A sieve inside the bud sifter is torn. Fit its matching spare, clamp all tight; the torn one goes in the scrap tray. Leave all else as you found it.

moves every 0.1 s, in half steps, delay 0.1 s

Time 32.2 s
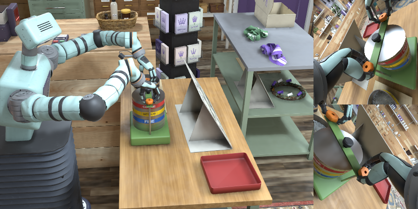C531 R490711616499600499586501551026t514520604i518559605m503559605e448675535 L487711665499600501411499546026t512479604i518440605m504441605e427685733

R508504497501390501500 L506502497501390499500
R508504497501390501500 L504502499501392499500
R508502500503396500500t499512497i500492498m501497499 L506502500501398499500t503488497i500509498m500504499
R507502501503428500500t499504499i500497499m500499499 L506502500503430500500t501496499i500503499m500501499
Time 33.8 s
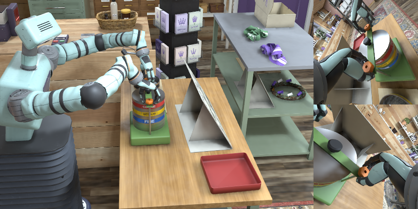C531 R491711616499600501600501493031t513518604i518561606m503561605e449664546 L487711665500600501455499589030t512482604i518439605m503439605e430692731

R503500500497528500500t500505499i500496499 Lt500494499i500505499m501500500
R501502499499468501500t502513497i499493498m501498499 L503502497503466500500t500488497i500509498m500503499
R503502500499416501500t503517496i499490498m501497499 L504502499503416500500t500484496i499511497m500505499e460482550
R501502499500394500500t502515496 L504502499500396500500m500504499
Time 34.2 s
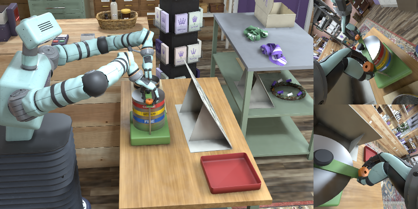C531 R491711616499600500596501473027t513519604i518559605m503560605e449660551 L487711665500600501473499596028t513480604i518440605m504440605e432692728

R504502499500390500500t501515496i500489497m500494498 L504502499499392499500t502485496i499512497m500505499
R504502499501390501500t500514496i500488497 L504502499499392499500m500504499
R507504498501392501500 L504502499499392499500t502484496
R507502498503390500500t499514496m500495499 L506502500499392499500
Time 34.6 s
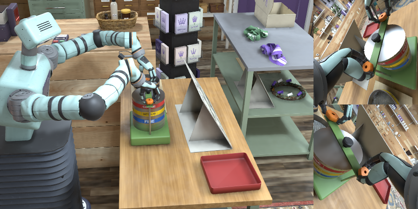C531 R491711616499600499585501552025t515521604i518559605m503559605e448674535 L487711665500600501411499546026t512479604i518441605m503442605e427685733

R506502500503390500500 L506502500499392499500
R506502500501392501500 L506502500500390500500
R507502501501396501500t499511497i500492498m500497499 L506502500500396500500t502488497i499508498m500503499
R507502501503428500500t500504499i500497499m500499499 L506500500500430500500t501496500i500503500m500501500
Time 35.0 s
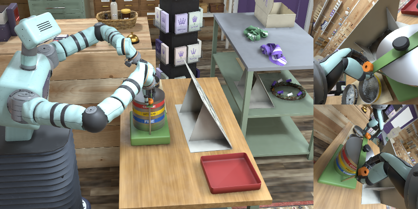C531 R491711615500600499520501598025t515521604i518558605m503559605e450685536 L487711665500600500406500466026t511480604i518441605m503442605e433672723

R506502503503464500500t500499500i500501500m500501500 L506500503501464501500t501500500i500499500m500499500
R506502503500486500500i500501500m500501500 L504502501501486501500t501501500i500498500m500498500
Rt499498500i500502500m500502500 Lt501501500i500497500m500497500
Rt499498500i500502500m500503500 Lt501501500i500497500m500497500
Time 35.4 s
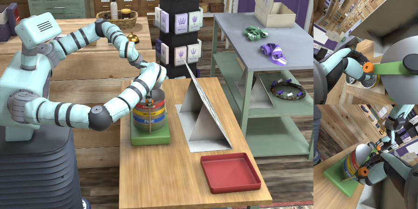C531 R491711615500600501485499599029t516519604i518560605m503560605e452687542 L487711665501600500424501435030t511482605i519440605m503441605e436665715

Rt499498500i500502500 Lt501502500
R504502501500506500500 L504502499500508500500
R504502501499546501500i500502500 L504504499500546500500m500499500
R504504501499588501500t499499500 L503504500499588501500
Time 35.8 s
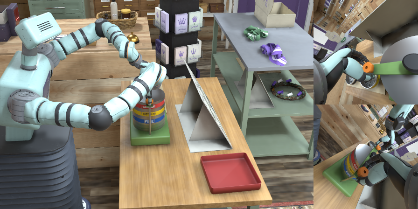C531 R491711615500600501486499599033t515517604i518562605m503563605e452687542 L488711665501600501422501437034t512484605i519437605m503438605e436666715

R503502503500604500500t498499500 L501502501499606501500i499500500
R500500503500608500500m500501500 L501502504500608500500m501499500
R501502501501608499500t499499500 L504502504500608500500t501501500e463552556
R504504501501608499500 L506502503500610500500
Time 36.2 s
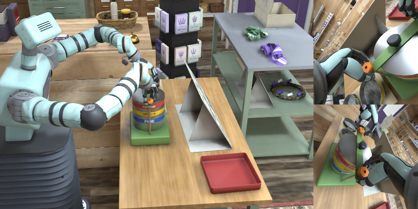C531 R491711615499600499557501582035t513516604i518564605m503563605e448679533 L487711664500600501400500506035t512484605i518437605m503437605e430679730

R507502501500608500500 L507502501497610500500
R507502501500608500500t500502500i499497500m500498500 L506502500497608500500t500497500i500503500m500502500
R504502501499608499500t500505500i499495500m500496500 L506502500499608501500t500495500i500505500m500504500
R503500500499602499500i500495500m500496500 L506502500499602501500t500495500i500505500m500504500
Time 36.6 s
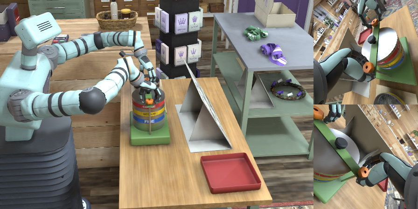C531 R491711616499600501599501513035t513516604i518563605m503563605e448666541 L487711665500600501437499578035t513485605i518437605m504437605e428690732

R504498499499570499500t500504500i500496500m500496500 L504502499499570499500t500496500i500504500m500504500
R504500499497528500500m501500500 L504502499500528500500t500497499i500503499m499500500
R501502499497468500500t501509498i500495498m500499499 L504502499501468501500t500491498i500507499m500501500
R501502499499416501500t501515496i500491497m500497499 L504502499501416501500t501485496i500511497m500503499e460484553
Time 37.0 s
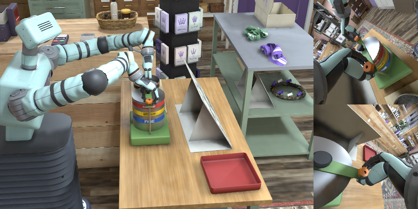C531 R491711616500600501593501462028t513518605i518559606m503560605e449658554 L488711665500600500485500599028t513481605i518439606m504441605e433692726

R501502499500394500500t501516496i500490497 L501502499500394500500i499511497
R504502499501390499500i499489497m500495499 L503502497499390499500t503484496i499513497m500505499
R504502499500390500500 L503502497499390499500
R504502499501390501500 L504502499499392499500
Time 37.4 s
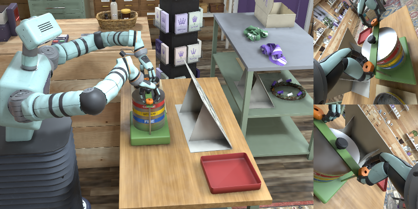C531 R491711616499600500594501533026t514521604i518559605m503560605e448671538 L487711665500600501423499564026t511480604i518441605m503442605e427687733

R507502498501390501500 L504502499499392499500m500503499
R507502498503390500500 L504502499500390500500
R506502500503390500500 L504502499501390499500
R507502501503396500500t499511497i500492498m501497499 L506502497501398499500t503488497i499509498
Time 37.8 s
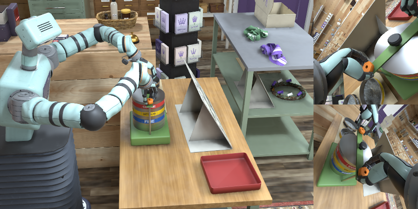C531 R490711615499600499539501592025t515520604i517559605m503559605e449683534 L487711665499600500401499486026t511479604i518441606m503442605e431675727

R507502501503428500500t500504500i500497500m500499500 L506502500501430499500t501496500i500503500m500501500
Rt500499500i500501500m500501500 Lt501500500i500499500m500499500
R506502503499532501500t500499500i500501500m500501500 L504502499500532500500t501501500i500498500m500498500
R506502503499584501500t499499500i500502500m500502500 L504504499500582500500t501501500i500498500m500498500
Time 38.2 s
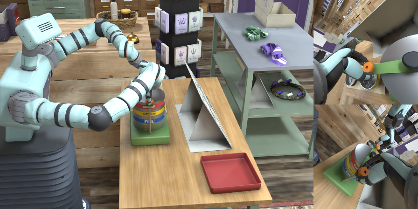C531 R491711615500600501488499599028t515519605i518560605m503559605e452687542 L487711665500600500421500439028t510481605i518440606m503442605e435666716

R503502503500604500500t499498500i500502500m500503500 L504504501500604500500t501502500i500498500m500498500
R501502501501608499500 L503502503500608500500t500503500i500497500m500497500e460560570
R503502503501608499500t500498500 L503502503500610500500
R504502501500606500500 L506504503500610500500
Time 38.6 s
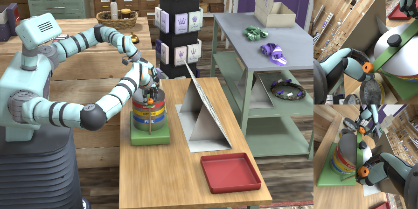C531 R491711615499600499557501582032t514517605i518562605m503562605e448679533 L487711664500600501400500506033t511483605i518437606m503439605e430679730

R504504501500608500500t499499500 L506504503499610501500t501501500
R504502501500610500500t498503500i500498500m500498500 L506504500499608501500t501496500i500504500m500503500
R506500500499608499500t498505500i500496500m500496500 L506502500497608500500t501494500i500506500m500505500
R506500500499602499500t499505500i500496500m500496500 L506502500497602500500i500506500
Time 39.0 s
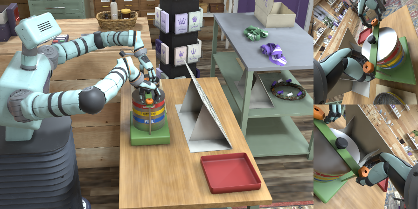C531 R491711616498600501599501513033t513516605i518562605m503562605e448666541 L487711665500600501437499578035t512484604i518437606m503438605e428689732

R504500501499570499500t500501500i500499500m500501500 L504502499499570499500t501498500i500503499m501500500
Rt501507498i500496499m500500499 L504502499500528500500t500492498i500507498m501501499
R501502499497468500500t502513497i500493498m500497499 L504502499501466501500t500486496i499510497m500503498
R501504499499416501500t502511498 L503502497501416501500t500485496i499512497m500504499
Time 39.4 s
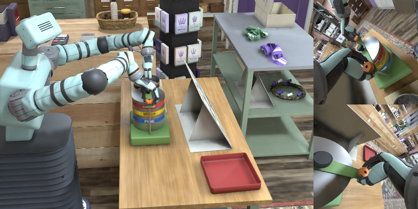C531 R491711616500600501593501463029t512519605i518560605m503561605e448657554 L487711665500600500485500599028t513480605i518439606m504440605e433692726

R503502497500394500500t501511498 L503502497500396500500t501485496i499512497m500505499e458468549
R506502497500390500500t500511497i499492498 L506502497499390499500
R504502499500390500500t500513496i499491498m501496499 L506502500499390499500
R506502500503390500500t500514496 L506502500499392499500t503484496
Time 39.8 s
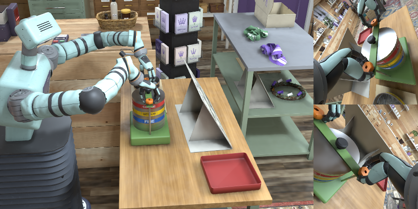C531 R490711616499600499594501533026t514521604i518559605m503560605e448670538 L487711665500600501423499563026t511480604i518441605m503442605e427687733

R507502498503390500500 L504502499499392499500
R507502498501392501500t499514496 L504502499500392500500
R507502501501390501500 L506502500500392500500
R507502501503396500500t499510497i500493498m500497499 L506502500500398500500t502488497i499508498m500503499
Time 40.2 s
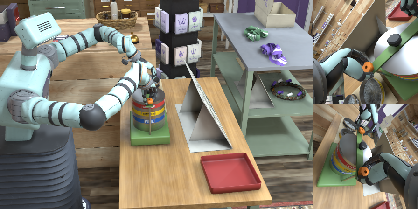C531 R490711615499600499540501592026t514521604i518559605m503560605e449682534 L487711665500600500401500486026t511480604i518441605m503442605e431675727

R506502503503428500500t500504500i500498500m500499500 L506500500501428499500t501496500i500503500m500501500
R507502504500462500500t500499500i500501500m500501500 L504500501501464499500t500501500i500499500m500499500
Rt500499500i500502500m500502500 L504502501501486501500i500498500m500498500
R504502504500496500500t499499500i500502500m500503500 Lt501501500i500498500m500498500
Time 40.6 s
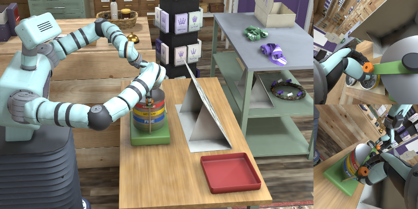C531 R491711615500600500485500599028t515520604i518560605m503560605e452686542 L488711665501600500423501436028t510482605i518441605m503441605e435665715

Rt499499500i500502500 Lt501501500i500497500m500497500
Ri500501500m500501500 Lt501502500
hold
R504502501500508500500 L503502500499508501500m500499500
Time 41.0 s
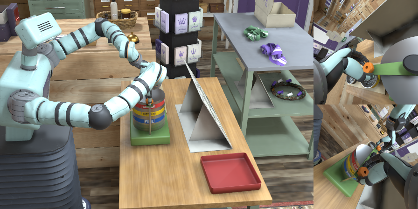C531 R491711615500600500484500599032t515517605i518562605m503563605e452686543 L488711665500600501424501435034t511484604i518437605m503438605e436665714

R504502501500546500500t499500499 L503504500499546501500m500499500
R504502501500588500500 L503504500499588501500t501501500
R503502503500606500500t500499500 L501502501500606500500m500499500
R503500503500608500500 L503502503499608499500
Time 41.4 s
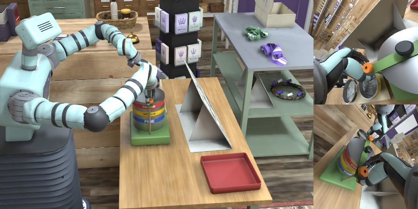C531 R491711615500600499529501596032t514517604i518562605m503563605e450684536 L487711664499600501403499475035t512485604i518437605m503437605e433671722

R503502500500608500500 L503504503499610501500
R504502501501608499500t499499500i500501500m500501500 L506504503500610500500e471550542
R504502501501608499500t499499500 L507504501499610499500
R506502500500608500500t499502500i500498500m500498500 L507504501499610501500t500497500i500503500m500502500
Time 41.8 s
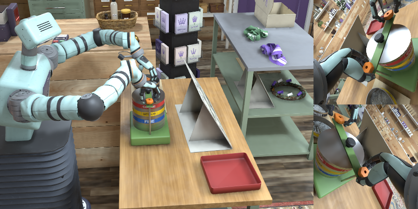C531 R491711616499600500590501543034t514516604i518563605m503563605e447672535 L487711665500600502416499555036t512485604i518437605m503437605e427685733

R506502500499608499500t499504500i500496500m500496500 L506502500499608501500t500495500i500505500m500504500
R506500500499602499500 L504502499497602500500t500495500i500505500m500504500
R504500499499572499500t500504500i500496500m500496500 L504502499497570500500t500496500m500504500
R503500500t501505499i499498500m501500500 L504502499500526500500t501495499i499504499m501500500
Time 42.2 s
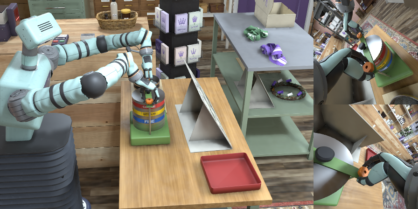C531 R491711616500600501595501468029t512518604i518560605m503560605e448659551 L487711665500600500479500598029t512482605i518440606m503440605e432692728

R503502500497468500500t501511498i499495499m501498500 L504502499503466500500t501490498i499508498m501501500
R503502500499416501500t502516496i499492498m500497499 L504502499501416501500t501485496i499512497m500503499
R501502499500394500500m500496499 L501500499500396500500
R503504497500390500500t501515496i500489497m500493498 L503502497499392499500t502485496i500513497m500505499e467456535
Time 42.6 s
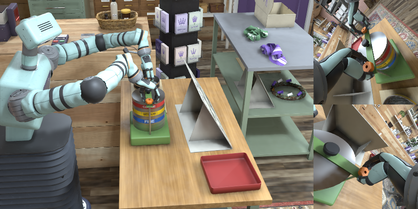C531 R491711616499600500600501502026t514521604i517559605m503560605e449662547 L487711665500600501446499584026t512479604i518440605m503441605e430691731

R506504497501390501500t500514496 L504502499499390499500t503485496
R506502497501390501500 L504502499499390499500m500504499
R506502497503390500500t499515496i500490498 L504502499499390499500
R507504498503390500500 L504502499499390499500
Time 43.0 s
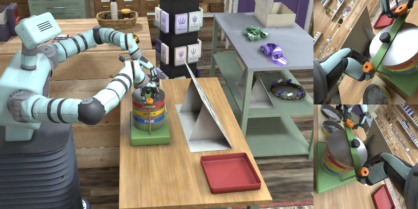C531 R490711616499600499566501575025t514521604i518558605m503559605e447675533 L487711665499600500401499517026t511480604i519441605m503442605e428681732

R507502498503390500500 L504502499501390499500
R507502501503396500500t499512497i499493498m500496499 L506502500501398499500t503488497i499509498m500503499
R507504501503428500500t500504499i500498499m500499499 L506500500501430499500t501496500i499503500m500501500
R506502503500464500500t500499500i500501500m500501500 L506500500501464499500t500501500i500499500m500499500
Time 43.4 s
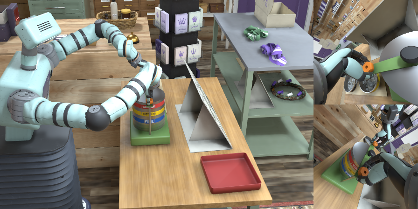C531 R491711615500600501494499600026t515520604i518558605m503559605e451685539 L487711665500600500417500444026t510480604i519441605m503442605e434668719

R506502503i500501500m500501500 Li500499500m500499500
R506502503500496500500t499498500i500501500m500502500 L504502501500496500500t501501500i500498500m500498500
Rt499498500i500502500m500503500 Lt501501500i500497500m500497500
Rt499498500i500503500 Lt501502500i500496500m500496500
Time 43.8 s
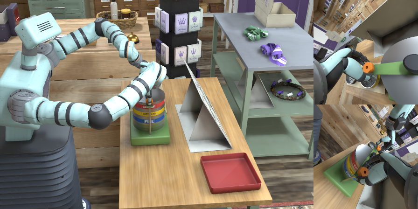C531 R491711615500600500484500599030t515518604i518560605m503561605e452686542 L487711665501600500424500435030t510483604i519439606m503440605e436665715

Rt499498500i500502500 Lt501503500
Rt499499500 Lt501502500m500499500
Rt499499500m500501500 Lt501501500
Ri500501500 Lt501500500
Rt499499500 Lt501500500i499500500m500499500
Lt501500500
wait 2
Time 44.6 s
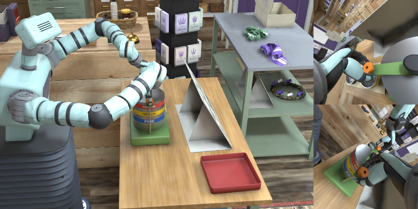C531 R491711615500600500484500599035t513515604i518563605m503564605e452686543 L487711665501600500424501435036t512485604i518436606m503436605e436665715

R504504501500544500500t499498500i499502500m500502500 L503504500501544501500t501502500i500499500m501498500
R504504501499590501500 L503504500501590501500
R503502503500604500500t500498500i500502500 L501502501499604501500
R503500503501604499500t500499500 L501502504499604501500t500501500
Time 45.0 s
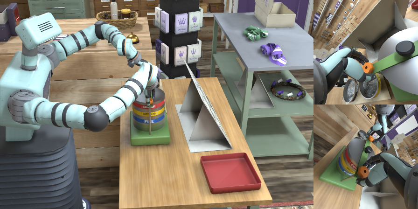C531 R491711615499600499528501596039t513514604i517565605m503565605e450684537 L487711664500600501404500473039t513486604i518435606m504435605e433671722

R503502503501604499500 L503502503499604499500
R504502501500604500500 L504502501499606499500
R504502501500604500500 L506504503500606500500
R504502501501598499500 L507504501499606501500e496540507
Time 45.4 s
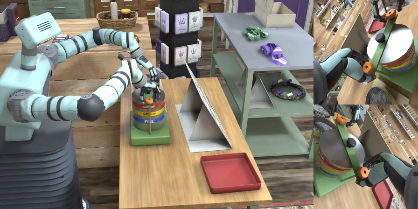C531 R491711616499600500588501547040t513513604i518566605m503565605e447672534 L487710665500600501414499551040t513487604i518435606m504434605e427683733

R506500500500560497500 L506502500499604501500
R504502499499520499500 L504502499497596500500
L504502496497560500500
L504502496500522500500
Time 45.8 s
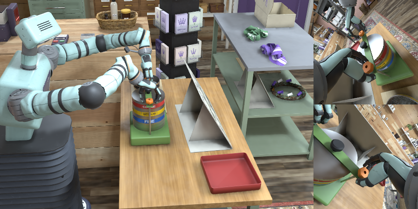C531 R491711616500600500599500512040t513513604i518566605m503565605e448664541 L487711665500600500470500595040t513487604i518435606m504434605e431691730

hold
Rt500503500i500497500m500497500 Lt500497500i500504500m500503500
Rt500505500i500495500m500495500 Lt500495500i500506500m500505500
Rt500505500 Lt500495500i500506500
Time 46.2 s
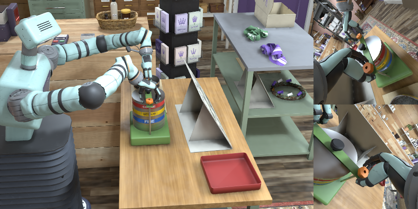C531 R491710616500600500599500512037t513514604i518564605m503564605e448664541 L487710665501600500474500597037t513486604i518437606m504436605e432692728

Rt500505500i500495500m500495500 Lt500496500i500506500m500505500
Rt500504500i500496500m500495500 Lt500496500i500501499m500505500
R504502501t500499500i500496500 Lt500499500
Rt500506498m500499499 Lt500494499i500507499m500501500
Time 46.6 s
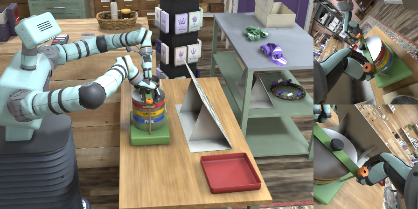C531 R491711615500600500599500512028t513518605i518560605m503559605e448664542 L487710665500600500474500597029t513482605i518440605m504441606e432692728

Rt501514497i499493498m500498499 Lt501487497i499512498m500503499
R503502500500494500500t502520495i499490497m501496498 L504502501500492500500m500503498
R503502500501456501500t501515497i499492498 L504504501500454500500t501486497i499512497m500505498
R503504500500416503500t500513497i500492498 L506504503500416500500t501486497
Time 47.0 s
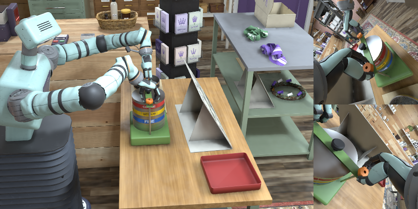C531 R491711616500600500598500519026t513520604i517559605m503559605e448665541 L487710665500600500467500594027t513480604i518442606m504441605e431692729

R503504500500398500500t500514497i500491498m500495499 L504502501500398500500t501484496i499514496m500506498
R504502501500394500500t500516496i500489497m500494499 L504504501500394500500t501482495i499515496m500507498
R506502500501394501500t501518495i499487497m500493498 L506504503499394499500
R507504501501394501500 L504502504499394499500t502482495
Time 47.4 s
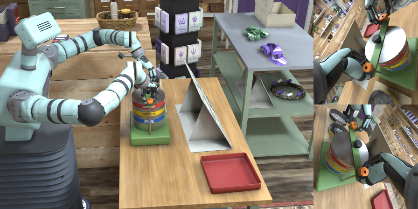C531 R491710615499600499558501582026t513520604i518559605m503559605e447676533 L487711664499600501411499545026t512480604i518442606m504441605e427684734

R506504503503394500500 L504502504500394500500
R506504503501394501500t499518495 L503504503500396500500
R506502503500394500500 L503504503501396499500
R506502503500402500500 L503504503501394499500
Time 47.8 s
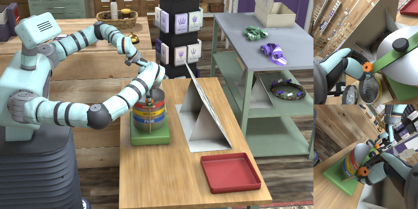C531 R491710615499600500481500598025t514520604i517559605m503558605e452685541 L487711664500600499405499467026t513479604i518442606m504441605e432673725

R506502503500440500500 L503504503501394501500
R506502506500478500500 L503504503501402501500
L501502501503440500500
L501502501503480500500
